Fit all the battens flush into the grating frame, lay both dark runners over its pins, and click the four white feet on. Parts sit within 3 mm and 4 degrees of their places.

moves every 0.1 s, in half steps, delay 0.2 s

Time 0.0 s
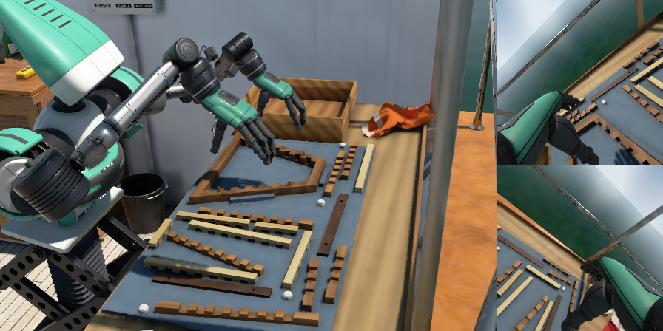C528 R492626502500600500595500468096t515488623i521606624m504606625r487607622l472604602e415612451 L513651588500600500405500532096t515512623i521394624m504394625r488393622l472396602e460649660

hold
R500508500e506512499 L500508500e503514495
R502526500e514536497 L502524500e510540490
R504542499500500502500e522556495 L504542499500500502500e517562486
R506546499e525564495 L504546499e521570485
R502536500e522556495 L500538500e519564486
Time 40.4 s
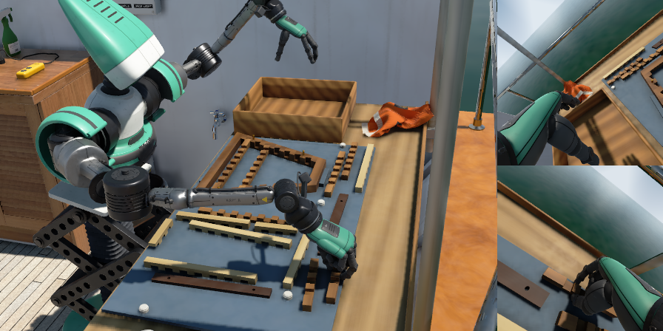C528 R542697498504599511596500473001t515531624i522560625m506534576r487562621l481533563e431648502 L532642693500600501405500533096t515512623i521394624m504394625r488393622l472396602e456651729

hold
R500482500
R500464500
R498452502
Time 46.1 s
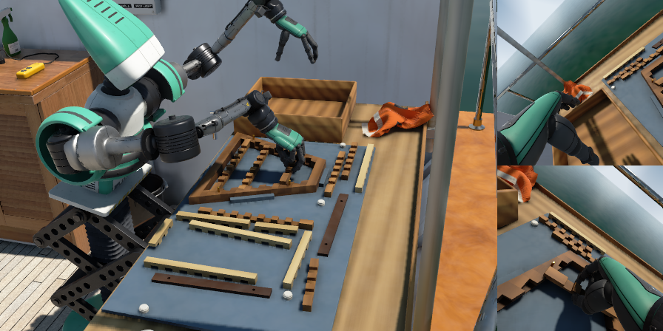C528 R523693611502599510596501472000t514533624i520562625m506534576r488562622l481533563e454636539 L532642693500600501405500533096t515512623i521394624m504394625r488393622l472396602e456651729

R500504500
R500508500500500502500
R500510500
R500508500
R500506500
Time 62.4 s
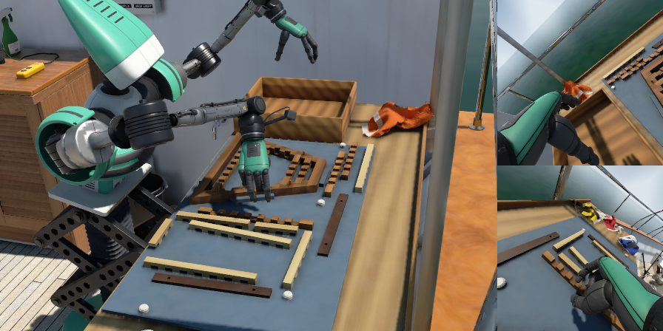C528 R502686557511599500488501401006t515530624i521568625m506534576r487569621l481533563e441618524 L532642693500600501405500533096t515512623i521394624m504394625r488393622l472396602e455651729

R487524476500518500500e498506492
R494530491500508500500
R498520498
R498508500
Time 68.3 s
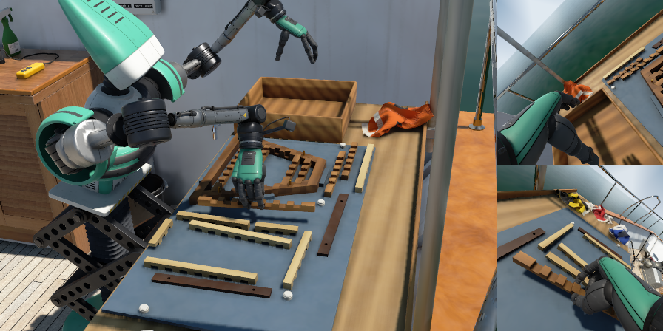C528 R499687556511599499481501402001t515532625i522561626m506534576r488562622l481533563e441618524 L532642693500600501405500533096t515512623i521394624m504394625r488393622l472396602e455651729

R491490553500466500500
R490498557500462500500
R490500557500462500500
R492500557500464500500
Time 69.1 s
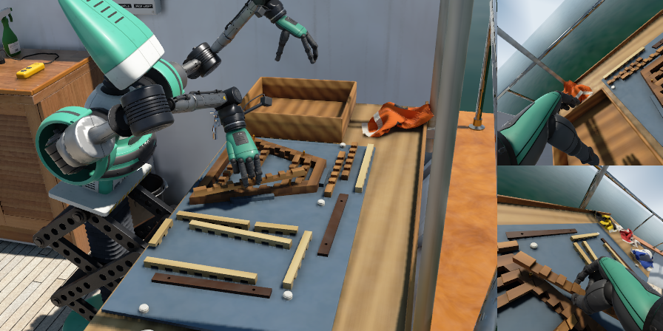C528 R495685580510599504532500405001t515532625i522561626m506534576r488562622l481533563e442613531 L532642693500600501405500533096t515512623i521394624m504394625r488393622l472396602e455651729

R492500557502462500500
R490500557500464500500
R490500557500464500500
R492498557500462500500
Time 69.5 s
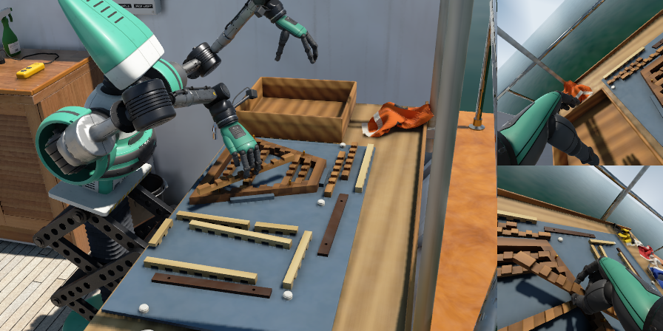C528 R493685592509599506557500418001t515532625i522561626m506534576r488562622l481533563e443612534 L532642693500600501405500533096t515512623i521394624m504394625r488393622l472396602e455651729

R492498557502462500500
R489498555502464500500
R489500555500464500500e504496518
R492500557500462500500
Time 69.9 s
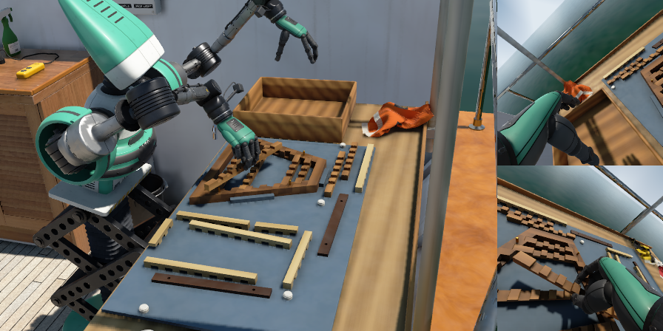C528 R491685605507599509578500437001t515532625i522561626m506534576r488562622l481533563e444613537 L532642693500600501405500533096t515512623i521394624m504394625r488393622l472396602e455651729

R492498557500462500500
R491500553502466500500
R492502547502470500500
R496516529500480500500
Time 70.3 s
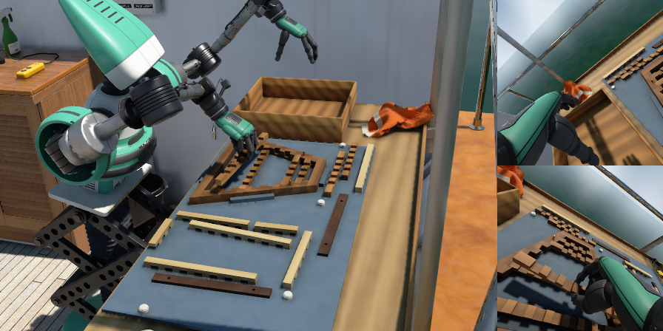C528 R489685617504599510592500460001t515532625i522561626m506534576r488562622l481533563e446613541 L532642693500600501405500533096t515512623i521394624m504394625r488393622l472396602e455651729

R497528515500490500500
R499520504
hold
hold
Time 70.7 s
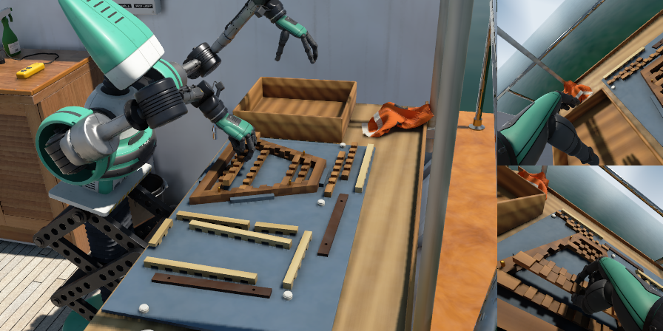C528 R488689621503599511595500470001t515532625i522561626m506534576r488562622l481533563e448615542 L532642693500600501405500533096t515512623i521394624m504394625r488393622l472396602e455651729

hold
R500504500500500502500
R502510500
R502512500498500502500
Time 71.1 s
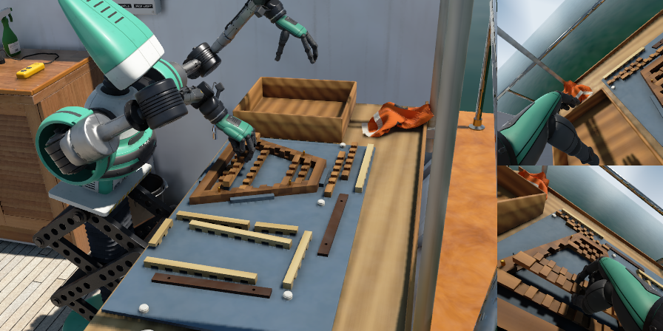C528 R488689621503599511595501470001t515532625i522561626m506534576r488562622l481533563e448615542 L532642693500600501405500533096t515512623i521394624m504394625r488393622l472396602e455651729

R500512500e502500510
R498510502
R498506502
R498504500
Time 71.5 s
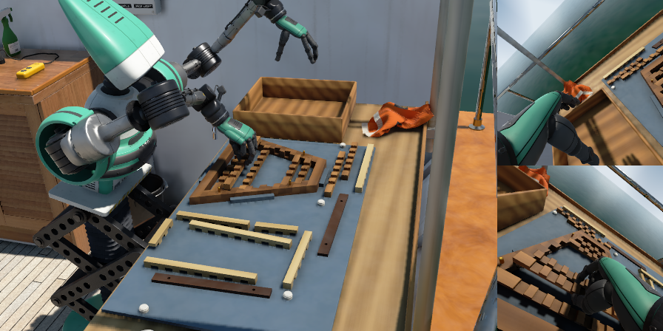C528 R488692621502599510595501470001t515532625i522561626m506534576r488562622l481533563e448616543 L532642693500600501405500533096t515512623i521394624m504394625r488393622l472396602e455651729

R500502498
R502502498
hold
R500500500
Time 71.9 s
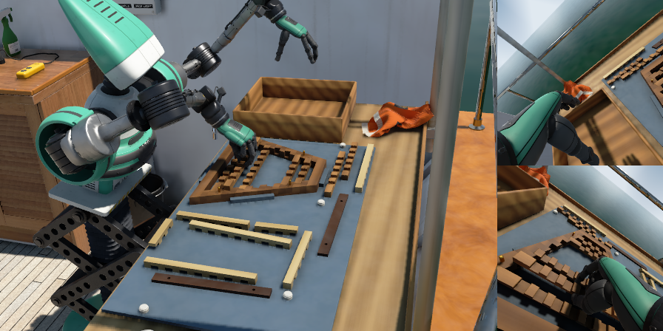C528 R488693621502599511595501470001t515532625i522561626m506534576r488562622l481533563e449616543 L532642693500600501405500533096t515512623i521394624m504394625r488393622l472396602e455651729

R500500502
R500502502
R498502500
hold
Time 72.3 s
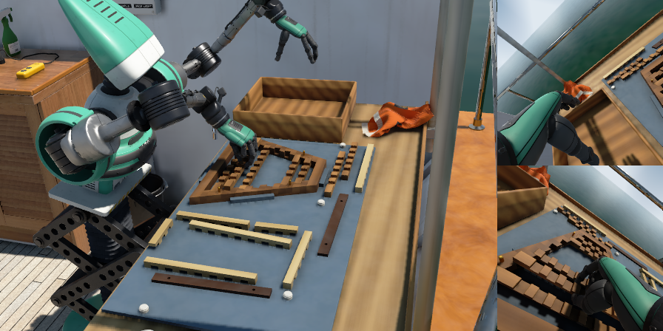C528 R489693621502599510595501470001t515532625i522561626m506534576r488562622l481533563e449617544 L532642693500600501405500533096t515512623i521394624m504394625r488393622l472396602e455651729

hold
R500500500
hold
hold
hold
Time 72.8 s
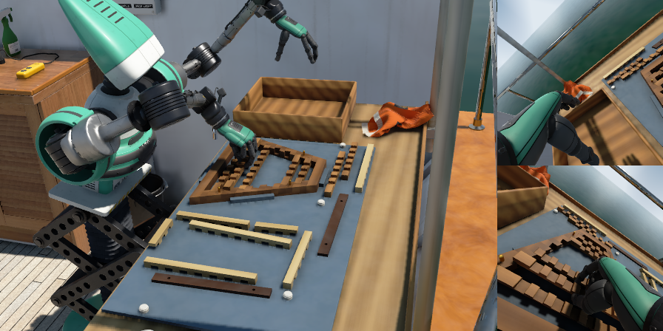C528 R489694621502599511595501470001t515532625i522561626m506534576r488562622l481533563e449617544 L532642693500600501405500533096t515512623i521394624m504394625r488393622l472396602e455651729

R500502498
R500506498498500502500
hold
hold
hold
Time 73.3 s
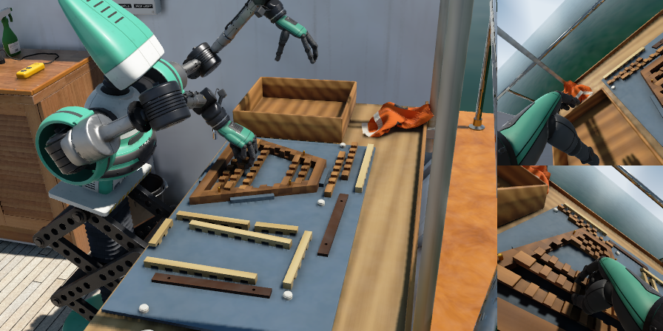C528 R488694621501600510595502470001t515532625i522561626m506534576r488562622l481533563e449617544 L532642693500600501405500533096t515512623i521394624m504394625r488393622l472396602e455651729

Rt500493500i500510500r500511500
Rt500490499i500510499r501512499
Rt501487499i500510499r500512499
Rt500497500i500504500r500506500
Rt500501501i500501501r499504502
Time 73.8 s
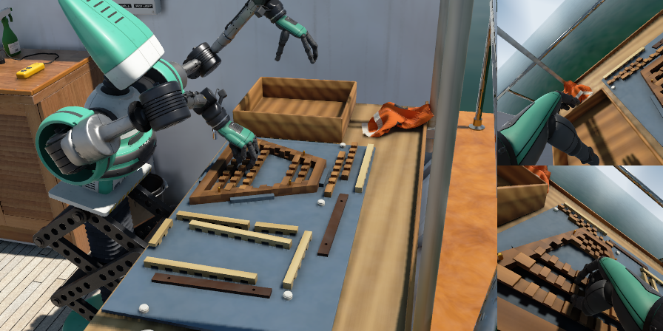C528 R488694621501600510595502470010t515526624i522568625m506534576r488569621l481533563e449617544 L532642693500600501405500533096t515512623i521394624m504394625r488393622l472396602e455651729

R500502500i500496502r499500503
Rt499501501i500491501r499495503
Ri500495500r499494502
Ri500500499r499495501
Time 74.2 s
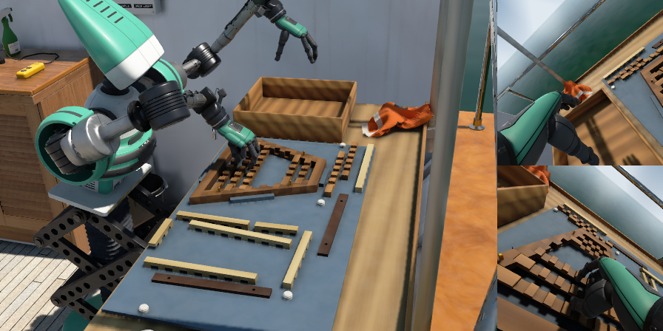C528 R488694621501600510595502470010t515526624i522568626m506534576r487570623l481533563e449617544 L532642693500600501405500533096t515512623i521394624m504394625r488393622l472396602e455651729

Ri500504500r500500499
Rr501503498
hold
R500498500
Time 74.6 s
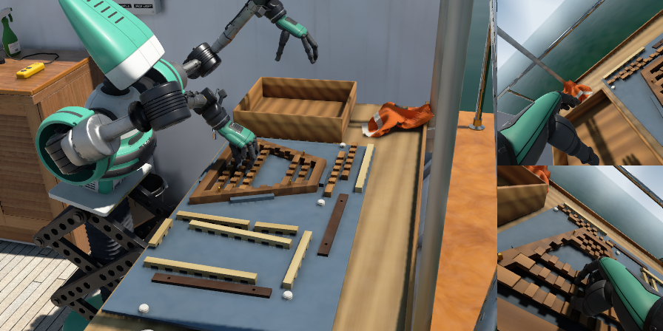C528 R488694621501600510595502470009t514527625i522566626m506534576r487565623l481533563e449617544 L532642693500600501405500533096t515512623i521394624m504394625r488393622l472396602e455651729

R500486500t500500501r500501500
R500472500
R500458500
R500450500i500501499
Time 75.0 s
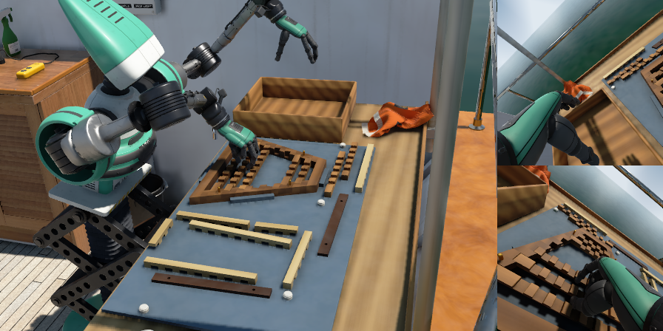C528 R488693621501600510595502470009t514526625i522567626m506534576r488568622l481533563e449616543 L532642693500600501405500533096t515512623i521394624m504394625r488393622l472396602e455651729

R500448500r500501499e485476495
R500448500
R498454500
R498462500
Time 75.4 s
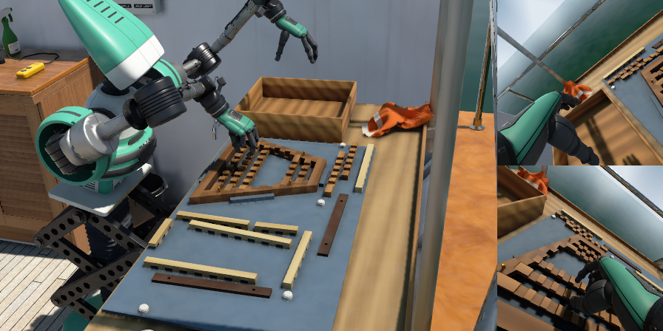C528 R489682621501600510595502470009t514527626i522568625m506534576r488569622l481533563e446612542 L532642693500600501405500533096t515512623i521394624m504394625r488393622l472396602e456651729

R500478500
hold
hold
hold
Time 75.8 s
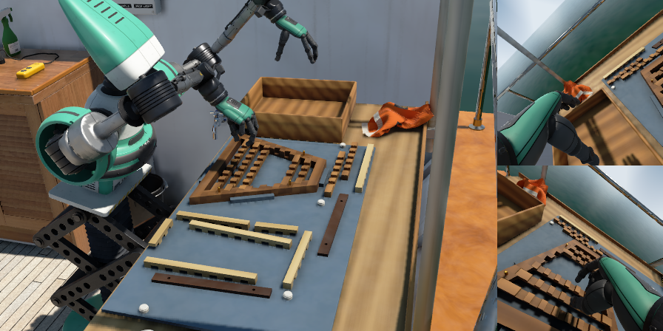C528 R488676621501600510595502470010t514527626i522568625m506534576r488569621l481533563e445611541 L532642693500600501405500533096t515512623i521394624m504394625r488393622l472396602e456651729

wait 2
B500505500
B499513500
B499523500
B499532500
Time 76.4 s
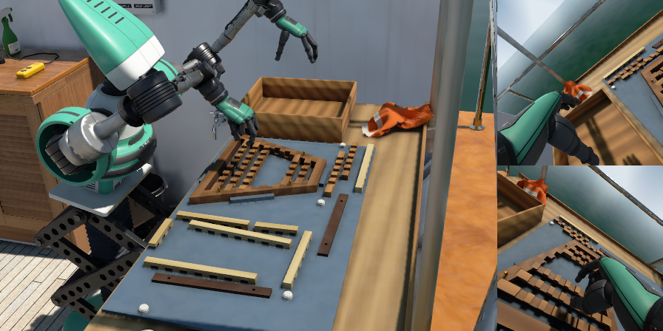C528 R489676622501599510595502470010t514527626i522568625m506534576r488569621l481533563e445611544 L533642694500600501405500533096t515512623i521394624m504394625r488393622l472396602e456651731

B499539501
B498545501
B498549500
B498552500
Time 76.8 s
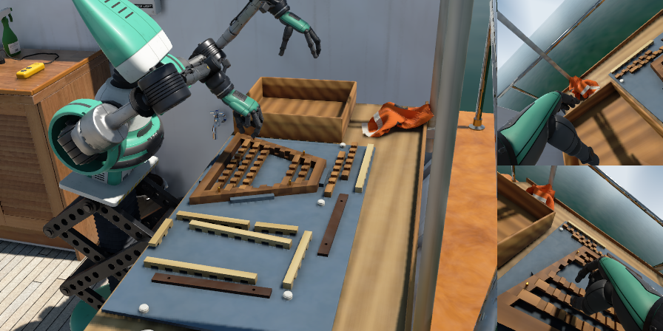C528 R494676639501599510595502470010t514527626i522568625m506534576r488569621l481533563e450611559 L537642711500600501405500532096t515512623i521394624m504394625r488393622l472396602e461651747

B498552500
B498551500
B498549500
B498545501
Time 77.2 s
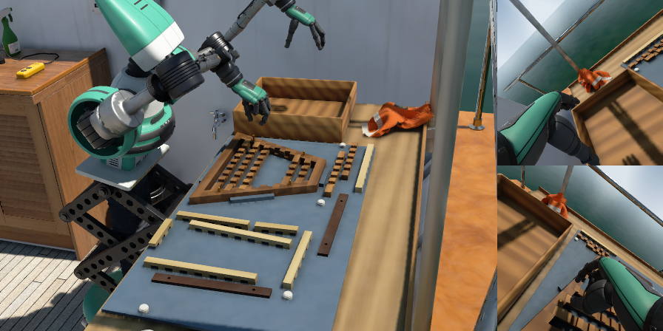C528 R500676661501600510595502470010t514527626i522568625m506534576r488569621l481533563e456611581 L544642732500600501405500532096t515512623i521394624m504394625r488393622l472396602e467651768

B498539501
B498531500
B499523500
B500513500
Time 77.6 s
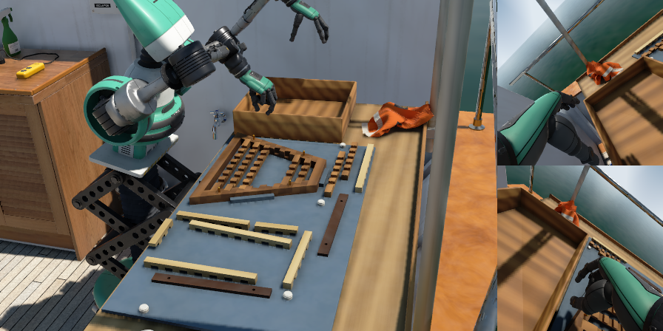C528 R505676678501600509595502470010t514527626i522568625m506534576r488569621l481533563e461611597 L549642750500600500405500532096t515512623i521394624m504394625r488393622l472396602e472651785

hold
hold
hold
hold
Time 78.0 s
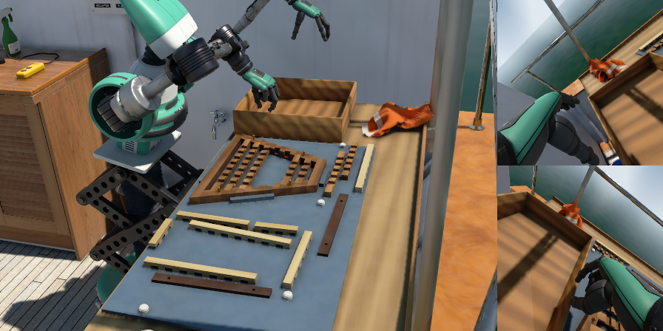C528 R506676680501600510595502470010t514527626i522568625m506534576r488569621l481533563e462611600 L550642752500600501405500532096t515512623i521394624m504394625r488393622l472396602e473651788

hold
hold
hold
hold
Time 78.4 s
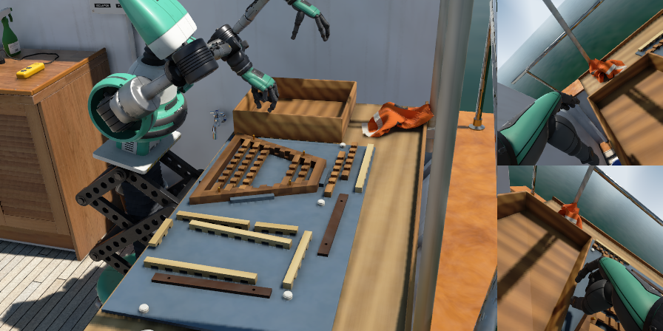C528 R506676681501600510595502470010t514527626i522568625m506534576r488569621l481533563e462611600 L550642752500600501405500532096t515512623i521394624m504394625r488393622l472396602e473651788

R509502484
R522504467
R536508445
R547510431
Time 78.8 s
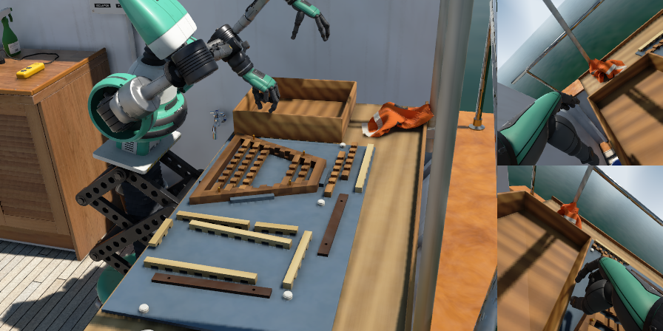C528 R508676677501600510595502470010t514527626i522568625m506534576r488569621l481533563e462611597 L549642752500600501405500532096t515512623i521394624m504394625r488393622l472396602e473651788

R553510421e484516444
R554512417500498498500e481514447
R554512417
R554512419
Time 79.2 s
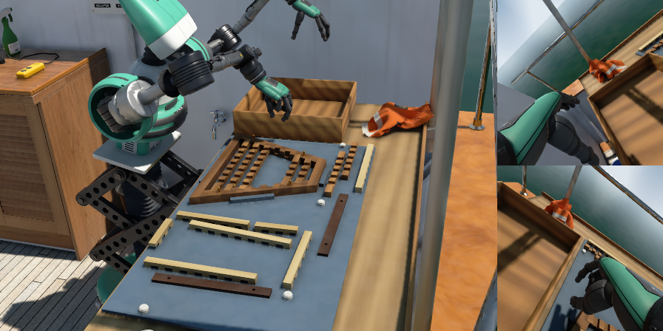C528 R519679661501599510596502471010t514527626i522568625m506534576r488569621l481533563e459615586 L550642752500600501405500532096t515512623i521394624m504394625r488393622l472396602e473651788

R554512419502500498500
R554512417
R554510417e485520468
R554510419e486518472
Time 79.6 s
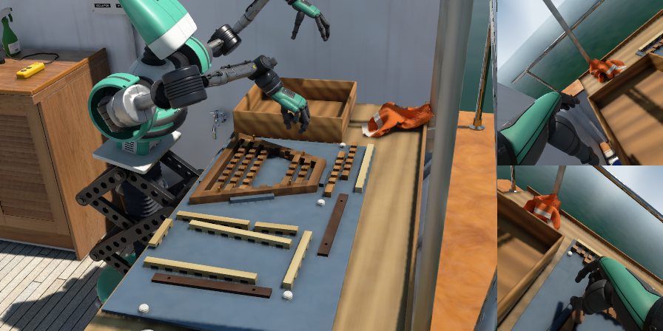C528 R532681643502599511596501471010t514527626i522568625m506534576r488569621l481533563e456621576 L550642752500600501405500532096t515512623i521394624m504394625r488393622l472396602e473651788

R554510419e491520477
R554512419500500498500e492520481
R552512419e497520484
R552514419e498522488
